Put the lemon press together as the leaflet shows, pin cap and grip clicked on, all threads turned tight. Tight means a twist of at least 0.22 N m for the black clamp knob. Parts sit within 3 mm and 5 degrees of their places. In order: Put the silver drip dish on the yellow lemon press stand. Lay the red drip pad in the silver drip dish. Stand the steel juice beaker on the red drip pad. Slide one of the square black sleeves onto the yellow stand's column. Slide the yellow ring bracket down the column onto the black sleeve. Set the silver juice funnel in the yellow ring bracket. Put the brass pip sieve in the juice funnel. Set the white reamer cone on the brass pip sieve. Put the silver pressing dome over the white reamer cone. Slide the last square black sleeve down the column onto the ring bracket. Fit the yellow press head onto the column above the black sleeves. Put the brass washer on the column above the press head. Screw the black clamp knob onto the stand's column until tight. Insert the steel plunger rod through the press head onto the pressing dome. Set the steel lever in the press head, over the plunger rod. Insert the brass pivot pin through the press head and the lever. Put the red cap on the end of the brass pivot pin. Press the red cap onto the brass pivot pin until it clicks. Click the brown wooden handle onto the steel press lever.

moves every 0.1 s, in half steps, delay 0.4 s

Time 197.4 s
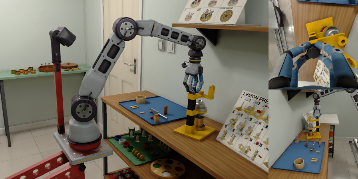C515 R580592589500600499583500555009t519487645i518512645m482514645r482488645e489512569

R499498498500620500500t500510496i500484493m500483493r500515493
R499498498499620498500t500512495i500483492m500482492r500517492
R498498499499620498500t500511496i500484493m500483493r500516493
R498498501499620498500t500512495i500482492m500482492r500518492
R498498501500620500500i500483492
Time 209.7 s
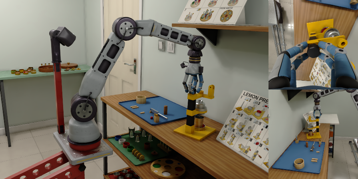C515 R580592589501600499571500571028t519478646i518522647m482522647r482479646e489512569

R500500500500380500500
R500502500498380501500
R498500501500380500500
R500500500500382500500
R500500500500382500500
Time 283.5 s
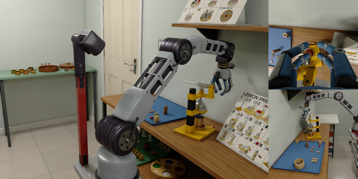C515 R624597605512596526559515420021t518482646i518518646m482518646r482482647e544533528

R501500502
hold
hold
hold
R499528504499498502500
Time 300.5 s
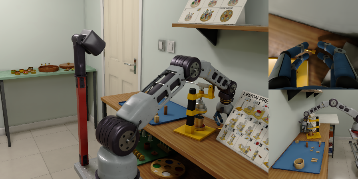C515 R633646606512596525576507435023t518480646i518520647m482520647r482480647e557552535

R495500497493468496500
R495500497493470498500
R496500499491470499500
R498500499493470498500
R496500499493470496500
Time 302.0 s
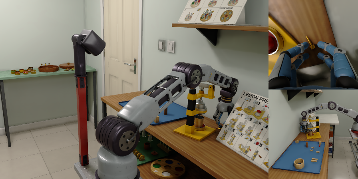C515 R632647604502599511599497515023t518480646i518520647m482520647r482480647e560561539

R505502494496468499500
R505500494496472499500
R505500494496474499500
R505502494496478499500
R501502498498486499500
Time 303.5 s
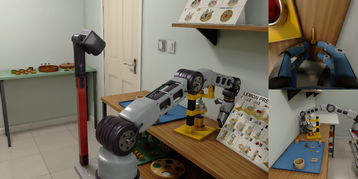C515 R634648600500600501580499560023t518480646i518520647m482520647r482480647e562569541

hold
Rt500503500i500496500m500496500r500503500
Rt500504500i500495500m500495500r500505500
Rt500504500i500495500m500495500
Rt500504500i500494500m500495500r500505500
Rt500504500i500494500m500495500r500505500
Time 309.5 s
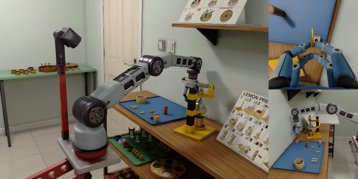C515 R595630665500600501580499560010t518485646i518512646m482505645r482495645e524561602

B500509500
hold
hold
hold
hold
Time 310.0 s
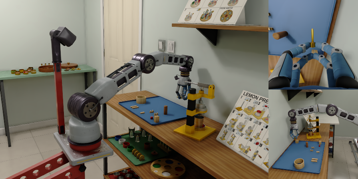C515 R587630680500600501580499560010t518485646i518512646m482505645r482495645e514561619

R492508507500486500500
R483516513500468500500
R472526523500452500500
R466532527500442500500
R463536530500436500500
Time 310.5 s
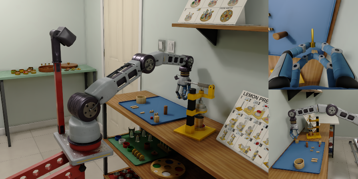C515 R587630680500600501580499560010t518485646i518512646m482505645r482495645e514561619

R463538530500434500500
R462540533500436500500
R463542530500438500500
R468544526500448500500
R476544518500460500500
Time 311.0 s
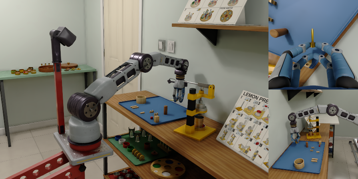C515 R580636685500600501550500586010t518485646i518512646m482505645r482495645e511561622

R486540510500478500500
R495532504
R500524500
R500516500
R500508500
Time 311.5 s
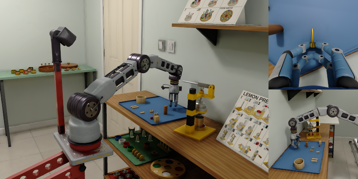C515 R572648692499600500502500600010t518485646i518512646m482505645r482495645e508562627

hold
hold
hold
Rt500507498i500490497m500491496r500509496
R500502500t500501500i500499500m500499500r500501500
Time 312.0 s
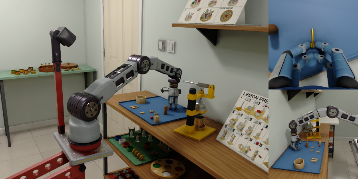C515 R571653693500600500501500600010t518485646i518512646m482505645r482495645e508564627

Rt500499500i500501500m500501500r500499500
hold
Rt500499499i500501499m500501499r500500499
Rr500499500
Rt500495500i500505500m500505500r500495500
Rt500493501i500508501m500510501r500488501
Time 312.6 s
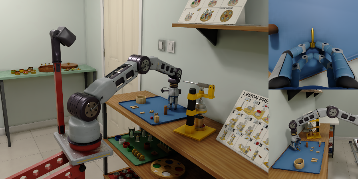C515 R571653692500600500501500600013t518484647i518513646m482506646r482493646e508564627

Ri500507501m500512501r500485501
Rt500495501i500505501m500511501r500486501
Ri500504501m500509501r500489501
Rt500500501i500502501m500505501r500495501
Rt500503499i500496499m500497499r500503499
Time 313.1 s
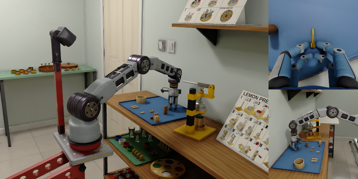C515 R571653692500600500501500600019t518481646i518516646m482509645r482491645e508564627

Rt500511496i500485495m500485495r500516495
Rt500518493i500475490m500475490r500526490
Rt500517493i500477489m500477490r500524490
Rt500495503i500510504m500513505r500489505
Rt501494503i500513504
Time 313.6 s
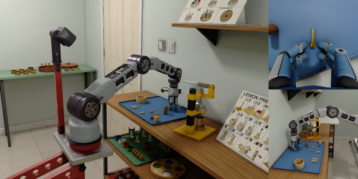C515 R571653692500600500501500600029t518476647i518521647m482521646r482476646e508564627

Rt501493503i500514504
Ri500509502
R500502500
Rr500498500
R500500500r500499500
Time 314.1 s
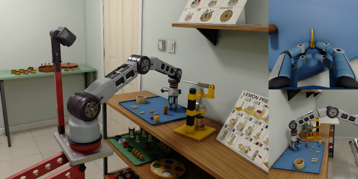C515 R571653692500600500501500600019t518482646i518517646m482514645r482485645e508564627

R500492500i500502500
R500474500t499500500i500501500
R500458500500502500500t499502499i500498500
R501464498500514500500i500496499
R503482495499530498500
R503496491499548496500
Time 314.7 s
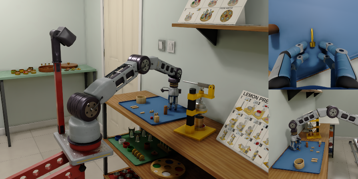C515 R571652692499600500501500600032t519477648i518524647m482520647r482479647e508564627

R501496489501560496500i500499500
R501496489501568496500
R501496489501570496500
R501498489501568496500
R499498490503568495500
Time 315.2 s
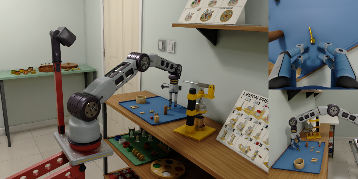C515 R572646691501600500525500597026t518479647i518521646m482520647r482479647e507561626

R497498490503568495500
R496498493503570495500
R496498495503568495500
R496498495505568494500
R494500495505568494500
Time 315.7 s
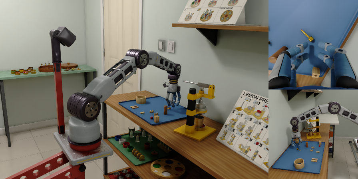C515 R572645689505600500575496566026t518479647i518521647m482520647r482479647e505556624

R495498497506570494500
R496500499506568494500
R496498501506568494500
R494502502507568496500
R495502504509568495500
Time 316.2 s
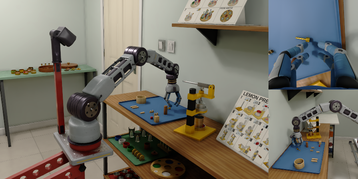C515 R571645687509600499598491519026t518479647i518521647m482520647r482479647e503552623

R497500505508568493500
R495500506508568493500
R496500507511568495500
R499500509513568494500
R501502510513568494500
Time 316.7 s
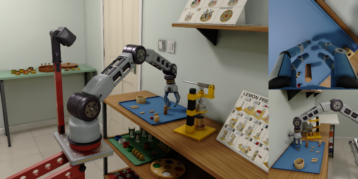C515 R570645688513599500588488455026t518479647i518521647m482520647r482479647e501549623

R501502510511568495500
R501502510513568494500
R503500510513566494500
R505498509513558494500
R505500509511548495500
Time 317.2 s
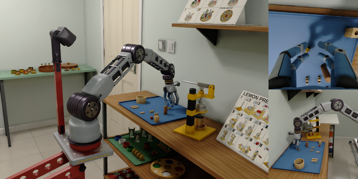C515 R570645690518598500548491413026t518479647i518521647m482520647r482479647e500549624

R502500506505528496500
R501502502502510499500
R500500500
hold
hold
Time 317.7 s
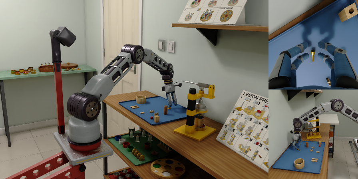C515 R571645692522597500503499400026t518479647i518521647m482520647r482479647e499549625

R500520500500496500500
R500538500500494500500
R500542500
R500524500
R500510500
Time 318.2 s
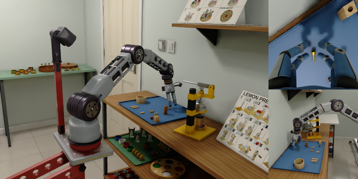C515 R571645692523597500498500400026t518479647i518521647m482520647r482479647e499550626

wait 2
Rt500504500i500497500m500497500r500503500
Rt500505500i500495500m500495500r500505500
Rt500505500i500495500
Rt500505500i500495500m500495500r500505500
Rt500505500i500495500m500495500r500505500
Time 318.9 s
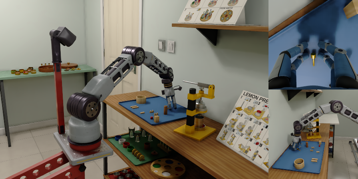C515 R571651692523597500501500400026t518479647i518521647m482520647r482479646e500552627

Rt500505500i500495500m500495500r500505500
Rt500505500i500495500m500500499r500499500
Rt500505500i500495500m500501500r500499500
Rt500505500i500495500
Rt500505500i500495500
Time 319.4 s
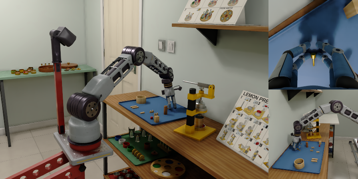C515 R571651692523597500501500400011t518487647i518514647m482515647r482485647e500552627

Rt500502499i500497498m500496499r500504499
Rt500505496i500491495m500490496r500510496
Rt500502498i500496497m500495498r500505498
hold
Ri500497499m500496499r500504499
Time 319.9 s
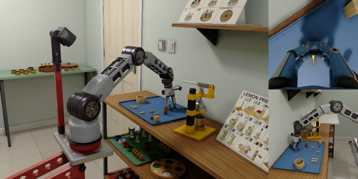C515 R571651692522597500501500400000t518494647i518508647m482515647r482485646e500552627

hold
hold
R500498500
R500490500
R500476500
R500466500
R500474500
R500488500
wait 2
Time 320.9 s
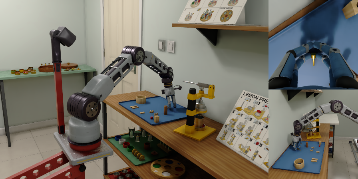C515 R571650692522597500501500400000t518494646i518507646m482514646r482486646e499551626

hold
R500482500
R501460498500498500500
R511440482498494499500
R524434461494488500500
R541430435487482500500
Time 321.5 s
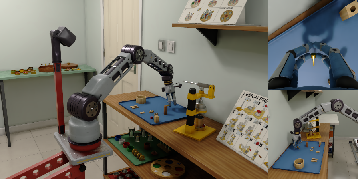C515 R571646692523597500501500400000t518494646i518507646m482514646r482486646e499550626

R553430415484476501500
R562434402482472501500
R563436397484472501500
R565440397484474501500
R565438397481474500500
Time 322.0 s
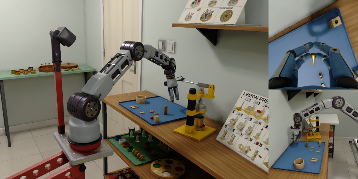C515 R574634687523597499506497400000t518494646i518507646m482514646r482486646e499544620

R567440398481474500500
R565438399481474500500
R565438399484474501500
R563440399484474501500
R565438399483474499500
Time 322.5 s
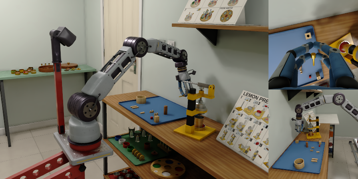C515 R591617659524596489531482407000t518494646i518507646m482514646r482486646e503537608

R565440399483474499500
R564440401483476499500
R559444407484478501500
R548454425485480500500
R537466443489486499500
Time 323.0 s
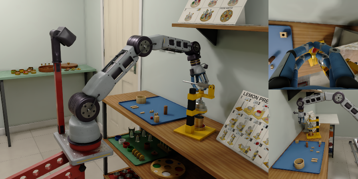C515 R607601634527594481551469420000t518494646i518507646m482514646r482486646e508535598

R520480469494492500500
hold
hold
R500500500
hold
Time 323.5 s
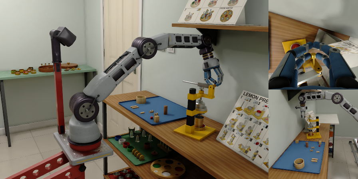C515 R620588612531592475565460435000t518494646i518507646m482514646r482486646e514537590

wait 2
R497500497
R494500494
R493500492
R493502492
hold
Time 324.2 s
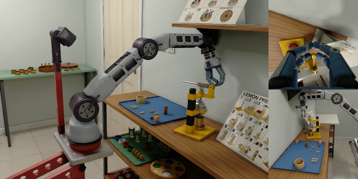C515 R621587611531591474566460436000t518494646i518507646m482514646r482486646e515537590

hold
hold
hold
hold
hold
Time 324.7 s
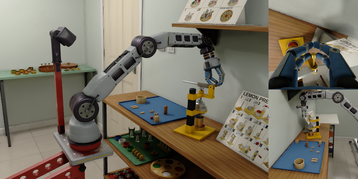C515 R619588609531591474566460436000t518494646i518507646m482514646r482486646e513535588

R501498498
R501496498
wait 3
R499500498
R497500497
hold
R497500497
hold
hold
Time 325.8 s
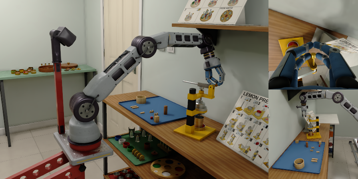C515 R620587609531591474566460436000t518494646i518507646m482514646r482486646e513535588

hold
hold
hold
hold
R498500499
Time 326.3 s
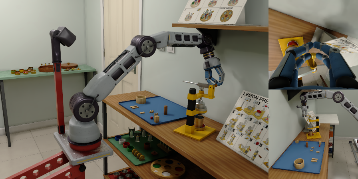C515 R619587608531591474566460436000t518494646i518507646m482514646r482486646e512534588

R494500495
R492500494
R494500494
R494500495
hold
R500498500
hold
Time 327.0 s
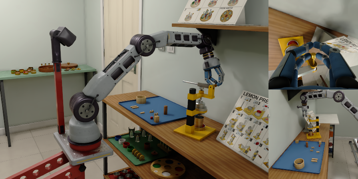C515 R618587607531591474566460436000t518494646i518507646m482514646r482486646e511533587

R500500500
hold
hold
hold
R497500497
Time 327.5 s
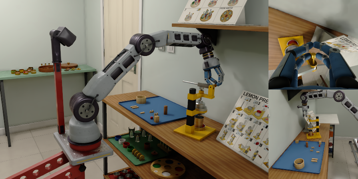C515 R618587607531591474566460436000t518494646i518507646m482514646r482486646e511532587

R494500495
hold
R499500498
hold
hold
hold
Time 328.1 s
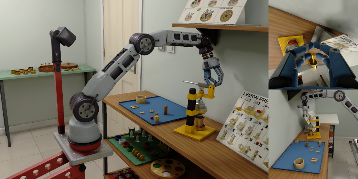C515 R617587606531591474566460436000t518494646i518507646m482514646r482486646e510531586

hold
hold
hold
hold
hold
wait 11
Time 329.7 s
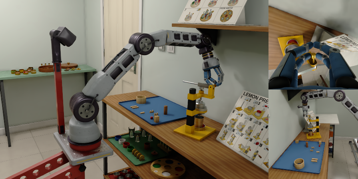C515 R617587606531591474566460436000t518494646i518507646m482514646r482486646e510531586

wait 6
R498500499
R494500495
R494500494
R494500494
hold
hold
hold
hold
hold
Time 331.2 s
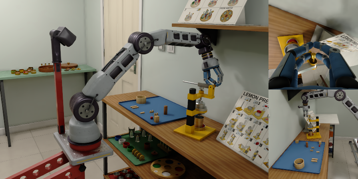C515 R616587605531591474566460436000t518494646i518507646m482514646r482486646e509530585

hold
R497500497
R491500492
R488498489
R490500488
R494500494
R497500497
hold
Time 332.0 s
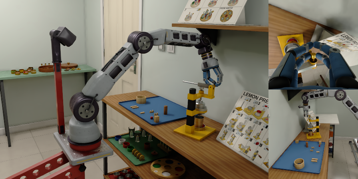C515 R615587604531591474566460436000t518494646i518507646m482514646r482486646e508529585

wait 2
Rt500502499
Rt500498500i500501499m500498499r500502499
Rt500491501i500508501m500503500r500497500
Rt500486500i500513500m500506500r500494500
Rt500488500i500512501m500506500r500494500
hold
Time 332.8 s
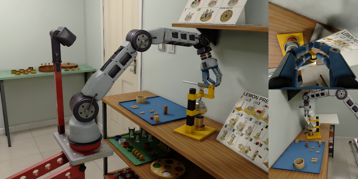C515 R614587603531591474566460436000t518494646i518507646m482514646r482486646e506527584

hold
hold
R503500503
R506500506
R515502514
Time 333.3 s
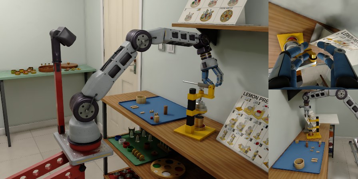C515 R614587603531591474566460436024t518479646i518519646m482520646r482480646e506527584

R518502519
R515502516
hold
hold
hold
hold
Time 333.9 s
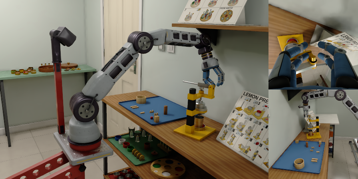C515 R616588605531591474566460436026t518479646i518520647m482521646r482479646e509530586

hold
hold
R502500499
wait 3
R495490506491486492500t500498500i500503500m500502500r500498500
R489478512485474484500t500496500i500505500m500505500r500496500
R480464517477462478500m500504500r500496500
R478462517472456477500
R468460518469452482500
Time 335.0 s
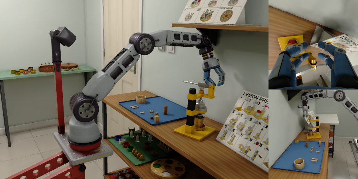C515 R617587606531591474566460436026t518479646i518520647m482521646r482479646e510531586

R456466513472456492500
R433478508481464508500
R409490503492470521500
R389504498504478534500
R378518497513486544500
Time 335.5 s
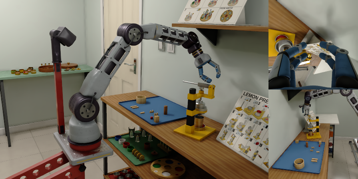C515 R612579610555578471574438474035t518475646i518525647m482525646r482475646e495519585

R375534501519490549500
R376544504523492549500
R383554508527490548500
R394560516529488548500
R410574527531480547500
